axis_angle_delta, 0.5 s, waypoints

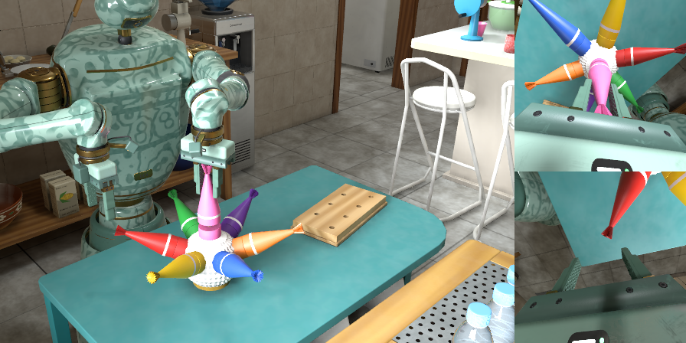R 465 -247 201, -1 0 -100, 100 8 -1, 75. L 604 -48 241, -2 -1 -100, -88 -47 2, 32. Base. Camera 1556 -628 803, -72 54 -42, 60 80 0

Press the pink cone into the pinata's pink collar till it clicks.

right position: 0.0 0.0 0.0
left position: -0.1 0.0 -1.5; rotation: -0.64 0.52 0.56 0.1; gripper: 2.9
base: 0.0 0.0 0.0
